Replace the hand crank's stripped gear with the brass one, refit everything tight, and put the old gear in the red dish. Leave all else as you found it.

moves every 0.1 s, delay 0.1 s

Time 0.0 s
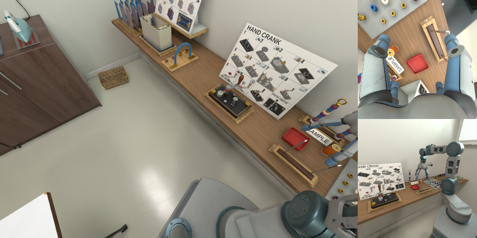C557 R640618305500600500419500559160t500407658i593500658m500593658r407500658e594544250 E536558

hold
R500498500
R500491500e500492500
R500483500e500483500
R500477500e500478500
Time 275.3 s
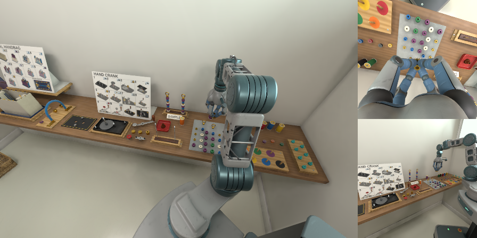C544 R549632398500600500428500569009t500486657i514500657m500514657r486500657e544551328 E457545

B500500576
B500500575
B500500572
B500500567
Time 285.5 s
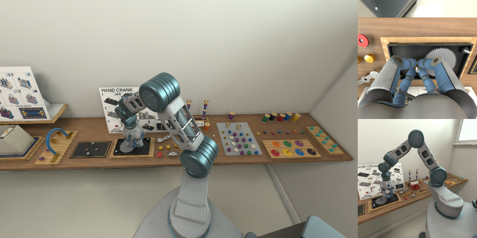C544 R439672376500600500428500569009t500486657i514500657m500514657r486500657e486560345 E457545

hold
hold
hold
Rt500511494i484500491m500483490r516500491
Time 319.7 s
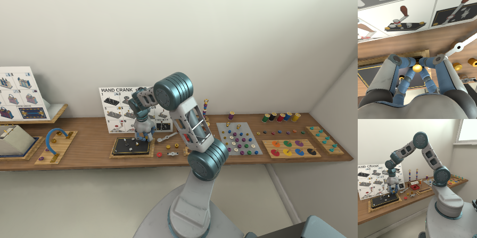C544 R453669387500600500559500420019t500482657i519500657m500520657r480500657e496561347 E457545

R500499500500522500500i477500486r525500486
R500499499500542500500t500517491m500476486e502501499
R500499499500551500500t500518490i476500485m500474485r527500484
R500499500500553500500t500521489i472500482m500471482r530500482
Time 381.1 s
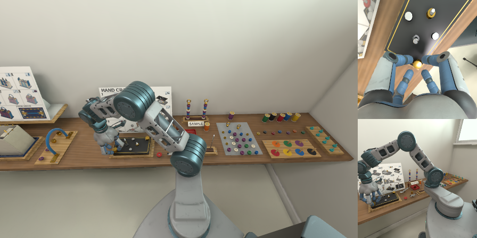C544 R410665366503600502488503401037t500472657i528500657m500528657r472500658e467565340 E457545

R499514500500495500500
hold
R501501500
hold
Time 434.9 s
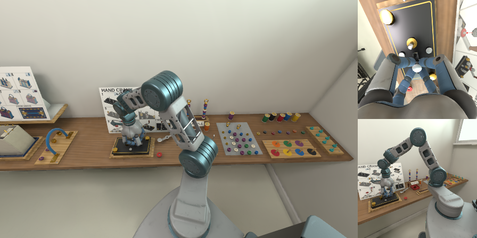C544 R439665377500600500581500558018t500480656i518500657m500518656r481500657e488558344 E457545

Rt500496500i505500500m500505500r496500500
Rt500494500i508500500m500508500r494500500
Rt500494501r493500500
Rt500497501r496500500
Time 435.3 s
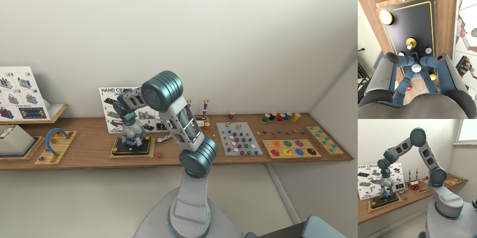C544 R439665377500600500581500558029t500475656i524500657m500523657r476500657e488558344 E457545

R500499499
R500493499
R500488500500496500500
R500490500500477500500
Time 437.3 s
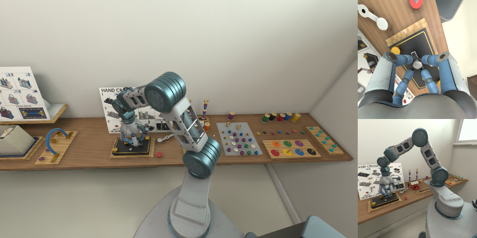C544 R439662376500600500410500456036t500472657i528500657m500527657r472500657e490559343 E457545

R500499500500446500500
R500500499500446500500
R500500500500445500500
R500500500500445500500
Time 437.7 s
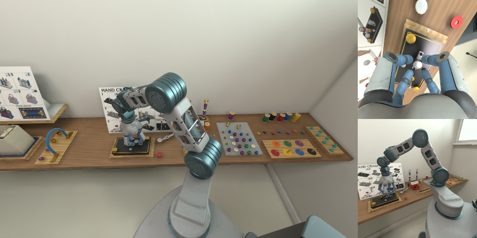C544 R439662376500600500470500405036t500472657i528500657m500527657r472500657e491559343 E457545

R500500500500445500500
R500500499500445500500
R500501499500449500500e502502499
R500507500500468500500
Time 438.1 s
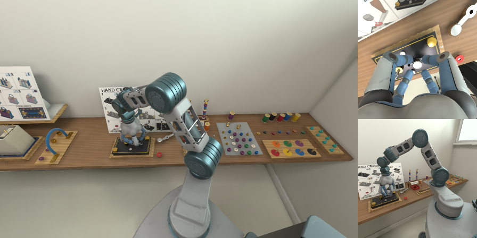C544 R439662376500600500540499408036t500472657i528500657m500527657r472500657e491559343 E457545

R500513501
R500510500
hold
hold
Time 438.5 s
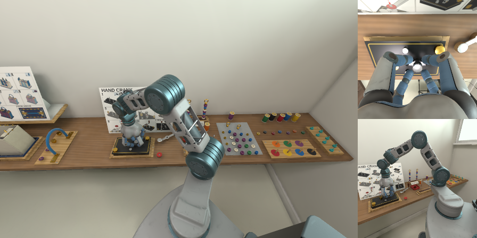C544 R439665376501600500572499431036t500472657i528500657m500527657r472500657e490561343 E457545

hold
Rt500505500i496500500m500496500r504500500
hold
Rt500505500i496500500r504500500
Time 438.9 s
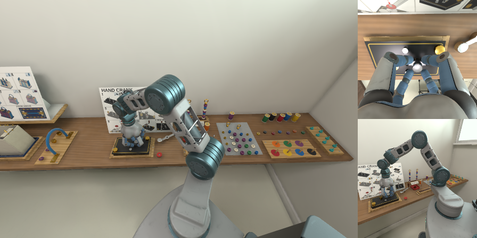C544 R439666376501600500572499430032t500475657i526500657m500526657r474500657e490561343 E457545

Rt500505500i496500500m500496500r504500500
Rt500505500i496500500r504500500
Rt500503500i496500500m500496500r504500500
Rt500499499i496500500m500496500r504500500
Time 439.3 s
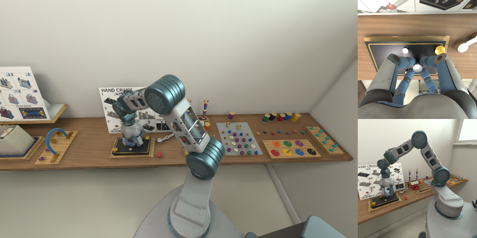C544 R439665376500600500571500430023t500480658i522500657m500522657r479500657e490561343 E457545

Rt500502499i499500500m500501500r501500500
Rt500511495i487500494m500487494r513500494
R500501500t500520490i474500485m500474485r526500485
R500501500500503500500t500525485i465500476m500465477r534500476
R500500500500522501500t500524486r533500477
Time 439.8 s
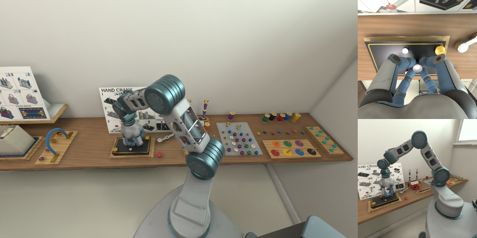C544 R439666376501600500571499430019t500481657i520500657m500520657r481500657e490561343 E457545

R500500500500543500500t500523487i467500478m500468478r532500478
R500499500500553500500
R500499500500555500500e501502500
R500499500500555500500
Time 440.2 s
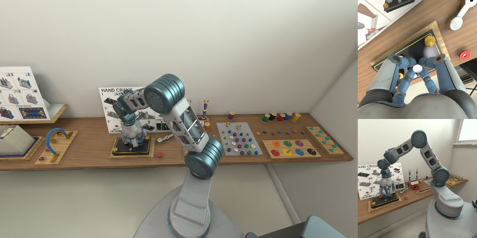C544 R439666376500600500517500401018t500482656i519500656m500519656r482500656e490561343 E457545

R500500500500555500500
R500500500500555499500
R500499500500555500500
R500499500500555500500
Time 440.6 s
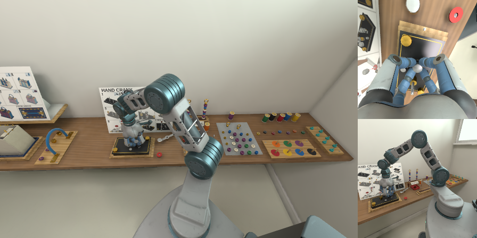C544 R439666376500600500448500414017t500482656i519500656m500519656r482500656e490560343 E457545

R500499500500555500500
R499500500500554500500
R499500500500554500500e500501500
R499499500500555500500
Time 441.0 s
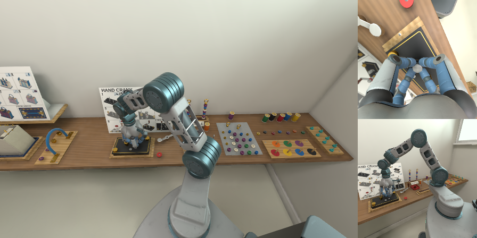C544 R439666376500600500401500488017t500482656i519500656m500519656r482500656e489559344 E457545

R499500500500555500500
R499500500500555500500
R500499500500555500500
R500499501500555500500
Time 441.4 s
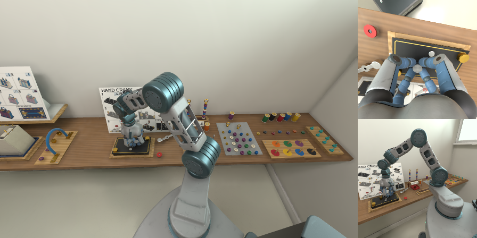C544 R439666376500600500423500564017t500482656i519500656m500519656r482500656e488559343 E457545

R500499501500555500500e501500500
R500499501500555500500
R500499501500555501500
R500500501500555501500
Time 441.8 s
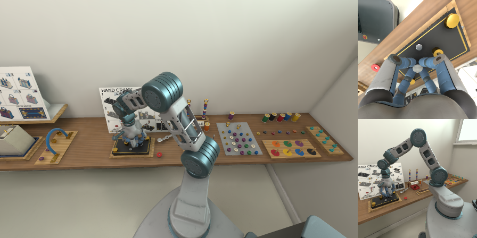C544 R439666376500600500494500600017t500483656i518500656m500519656r482500656e488559344 E457545

R500500501500555500500t500521488i467500477m500467477
R500500501500555499500
R500500501500552499500e499501500
R500500501500533500500
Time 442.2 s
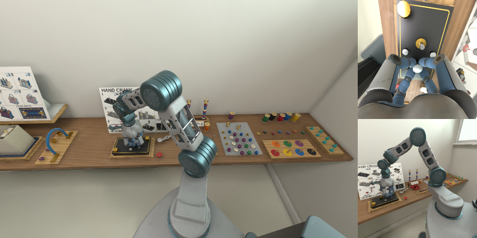C544 R439666376500600500561500579017t500482656i518500656m500519656r482500656e487558343 E457545

hold
R501499501500502500500
hold
hold
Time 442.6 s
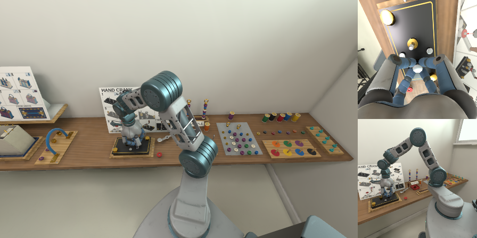C544 R439666376500600500581500558017t500482656i518500656m500519656r482500656e488558344 E457545

Rt500516492i474500484m500474484r525500485
Rt500506498i491500496m500491496r509500496
Rt500499500i501500500m500501500r499500500
Rt500497500i503500500m500503500r497500500
Rt500496499i505500499m500505499r496500499
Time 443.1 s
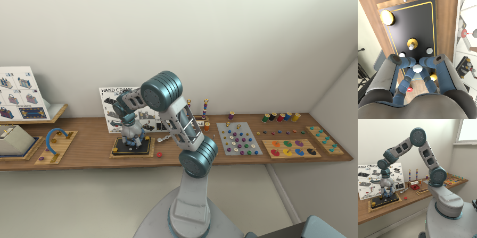C544 R439666376500600500581500558021t500480657i520500657m500521657r480500657e488558344 E457545

Rt500493500i507500500m500507500r493500500
Rt500492501m500505501
Rt500495501r496500501
hold
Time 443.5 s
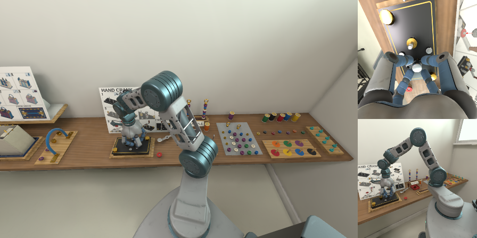C544 R439666376500600500581500558034t500473657i526500657m500527657r474500657e488558344 E457545

R500493499
R500487500500496500500t500501500
R500490500500477500500
R500496500500457500500
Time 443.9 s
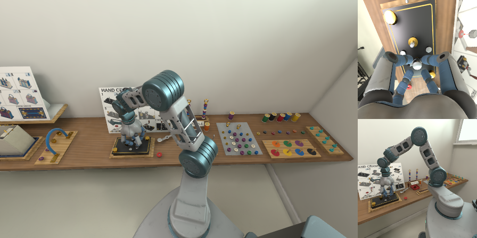C544 R439662376500600500577500563036t500472658i528500657m500528657r472500657e489557343 E457545

R499500500500447500500
R500500500500445500500
R500500500500445500500
R500500500500446500500
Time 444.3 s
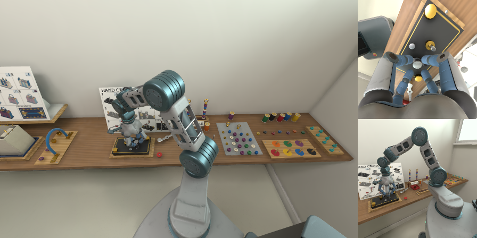C544 R439662376500600500511500599036t500472657i528500657m500528657r472500657e489557342 E457545

R500500500500446499500
R500500500500445499500e502504500
R500500500500445500500
R501500500500445500500
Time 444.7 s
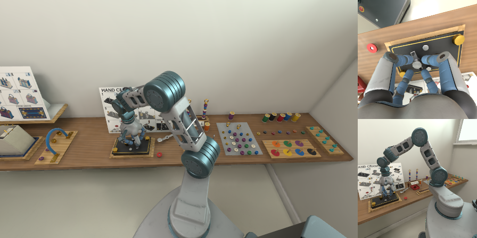C544 R439662376500600500435500576036t500472657i528500657m500528657r472500657e490558343 E457545

R499500500500445500500
R499500500500446500500
R500500500500446500500
R500500500500445500500
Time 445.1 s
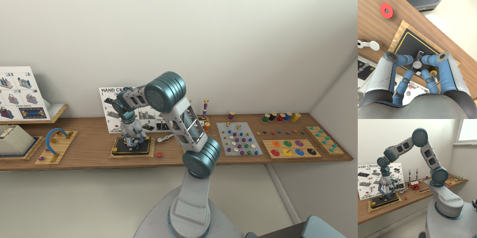C544 R439662376500600500400500506036t500472657i528500657m500528657r472500657e490558343 E457545

R500500499500445500500
R500500500500445500500e502503500
R500500500501445500500
R500500500501446500500
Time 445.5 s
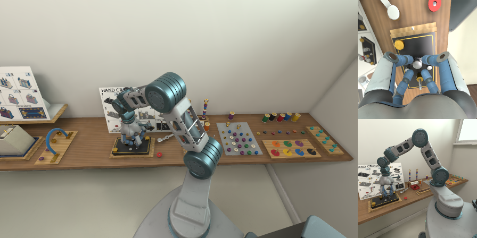C544 R439662376500600500428500431036t500472657i528500657m500528657r472500657e491559343 E457545

R500500499500446500500
R500500500500445500500
R500500500500445500500
R500500500500445500500
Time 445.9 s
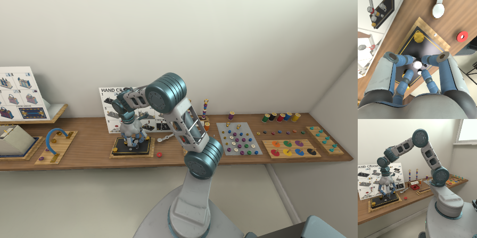C544 R439662376500600500501500400036t500472657i528500657m500528657r472500657e491559343 E457545

R500500500500445500500e504505499
R501501500500449500500
R501507500500468500500
R499513500
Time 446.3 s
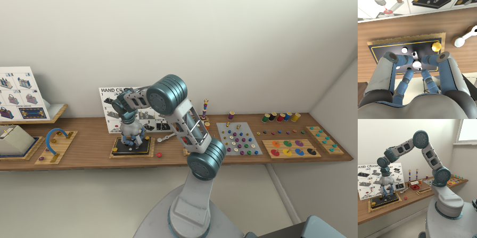C544 R439662376500600500569500428036t500472657i528500657m500528657r472500657e491561343 E457545

R499510500
hold
hold
Rt500505500i496500500m500495500r504500500
hold
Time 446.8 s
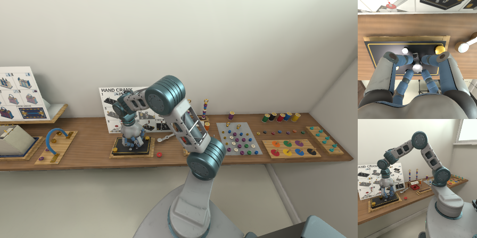C544 R439666376500600500572499430036t500472657i528500657m500528657r472500657e490562343 E457545

Rt500505500i496500500m500495500r505500500
Rt500505500i496500500m500495500r505500500
Rt500505500i496500500m500495500r505500500
Rt500501500i496500500m500498500r505500500
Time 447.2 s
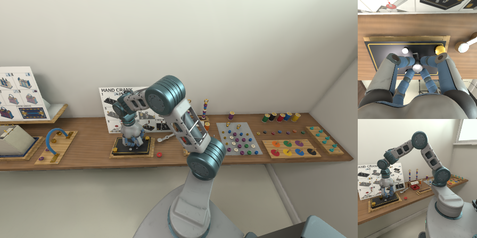C544 R439666376500600500572499430024t500479658i523500657m500522657r478500657e490562343 E457545

Rt500502499i499500500m500498499r501500500
Rt500511494i487500493m500485492r514500493
Rt500520490i474500485m500472484r526500484
Rt500525485i466500477m500464476r534500476
R501499500500503500500i467500478r533500478
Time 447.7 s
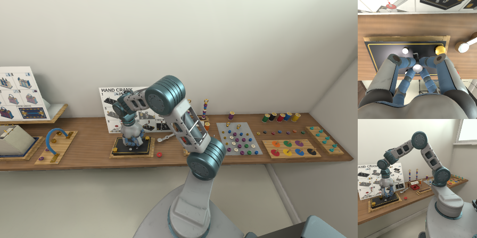C544 R439666376500600500571499430019t500481657i520500656m500520657r481500657e490562343 E457545

R500499500501522500500t500523486i468500479
R500499500501543500500
R500499500500553500500t500522487
R500499500500555500500
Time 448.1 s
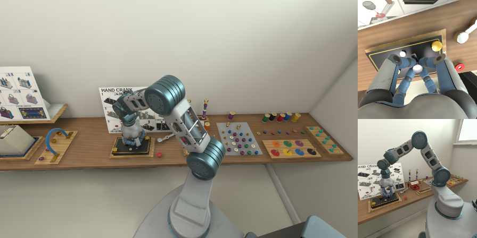C544 R439666376500600500554500416018t500482656i519500656m500519657r482500656e490561343 E457545

R500499500500555500500
R500500500500555500500
R500499500500555499500
R500499500500555499500e499501500
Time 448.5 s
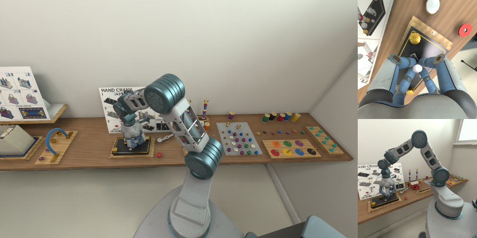C544 R439666376500600500467500406017t500482656i518500656m500518657r482500657e489560343 E457545

R500500500500555500500
R500499500500555500500
R500499500500555500500
R500500500499555500500
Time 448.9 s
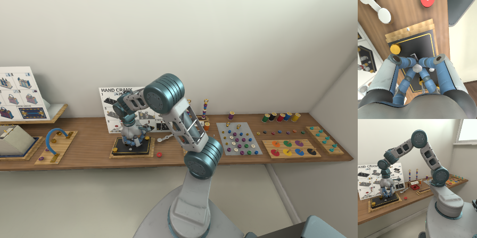C544 R439666376500600500413500450017t500482656i518500656m500518657r482500657e489560343 E457545

R500499500499555500500
R500500501500555500500e500500500
R500500500500555499500
R500499500500555500500
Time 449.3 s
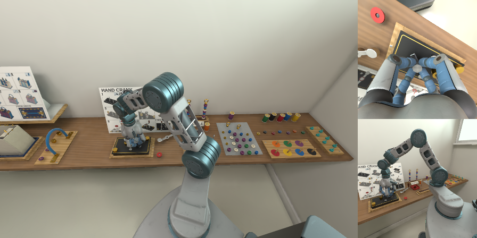C544 R439666376500600500408500538017t500482656i518500656m500518657r482500657e489559343 E457545

R500500500499555500500
R500500500500555500500i470500480r533500477
R500499500500555500500e501501500
R500499500500555500500
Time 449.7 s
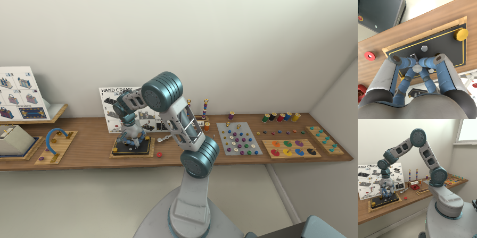C544 R439666376500600500465500594017t500482656i518500656m500518657r482500657e488559344 E457545

R500500500500555501500
R499500501499556499500i468500478
R500500501499555499500
R500500501500551500500
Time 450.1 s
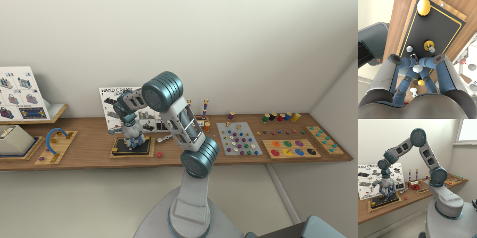C544 R439666376500600500544500590017t500482656i519500656m500519657r482500656e488559344 E457545

R500500501500532500500
R500500501500512500500
hold
hold
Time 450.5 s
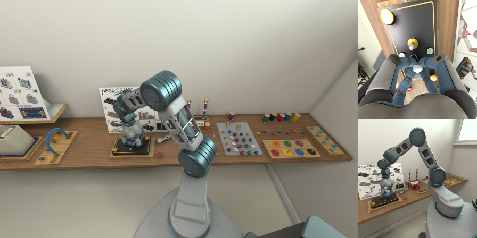C544 R439666376500600500581500559017t500482656i518500656m500519657r482500656e487558344 E457545

Rt500516492i476500486m500473484r526500484
Rt500506498i491500496m500490496r509500496
Rt500499500i501500500m500501500r499500500
Rt500497500i503500500m500503500r497500500
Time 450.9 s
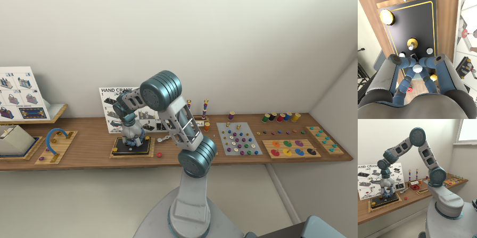C544 R439666376500600500581500558018t500482657i519500656m500519657r481500657e487558344 E457545

Rt500496499i505500499m500505499r496500499
Rt500493500i508500500m500508500r493500500
Rt500493500i506500501m500506500r493500500
Rt500496501r496500501
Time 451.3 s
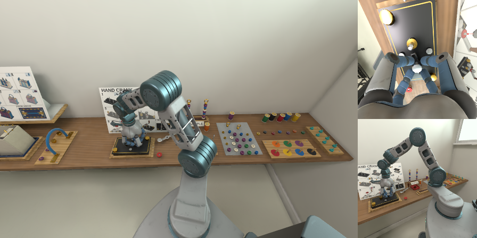C544 R439666376500600500581500559032t500475657i526500656m500526657r475500657e487558344 E457545

R500498499
R500492499
R500487500500496500500
R500490500500478500500
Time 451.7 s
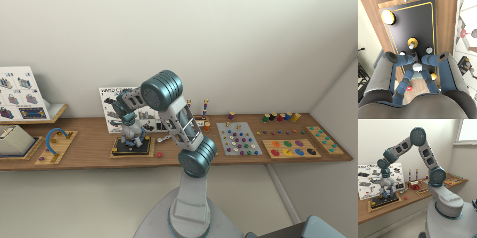C544 R439665376500600500581500559036t500472657i528500657m500528657r472500658e488557343 E457545

R500497500500458500500
R500500500500447500500e504504500
R500500500500445500500
R501500500500445500500
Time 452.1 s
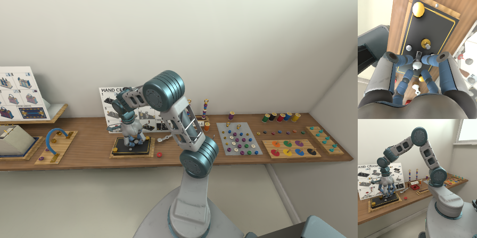C544 R439662376500600500531500595036t500472657i528500657m500528657r472500658e489557343 E457545

R499500500500445500500
R500500500500445500500
R501500500500446500500
R500500500500446500500
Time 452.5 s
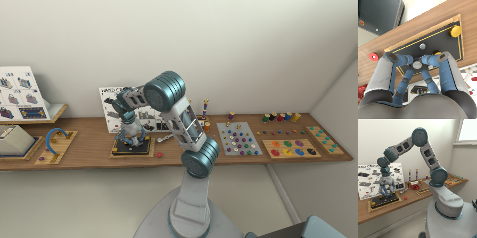C544 R439662376500600500461500592036t500472657i528500657m500528657r472500658e490558343 E457545

R499500500500445500500
R500500500500445500500
R500500500501445500500e501504500
R500500500501445500500
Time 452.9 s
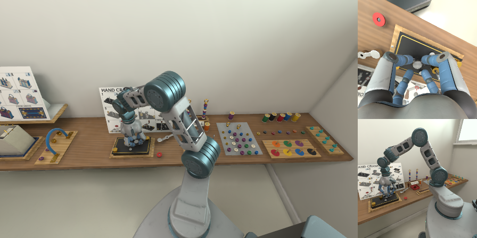C544 R439662376500600500403500525036t500472657i528500657m500528657r472500658e490558343 E457545

R500500500500446500500
R500500500500446500500
R500500500500445500500
R500499500501445500500
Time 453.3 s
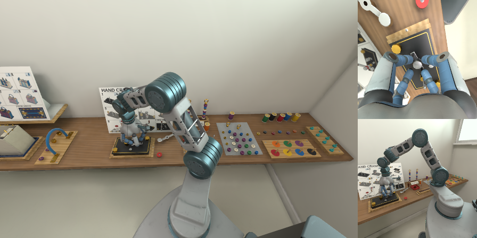C544 R439662376500600500415500447036t500472657i528500657m500528657r472500658e491559343 E457545

R500500500501445500500
R500500500500446500500e502503500
R500500500500446500500
R500500500500445500500
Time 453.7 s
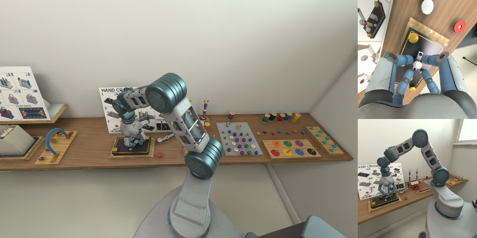C544 R439662376500600500470500405036t500472657i528500657m500528657r472500658e491559343 E457545

R499500499500445500500
R500500499501445500500
R501501500501449500500
R500507500500468500500
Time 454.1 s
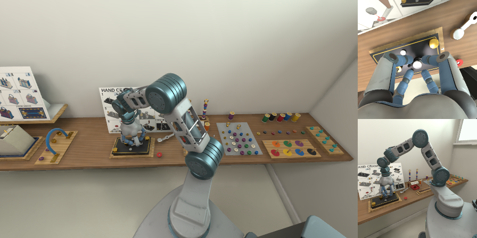C544 R439662376500600500557500418036t500472657i528500657m500528657r472500658e491560343 E457545

R499513500
R500510500500498500500
hold
hold
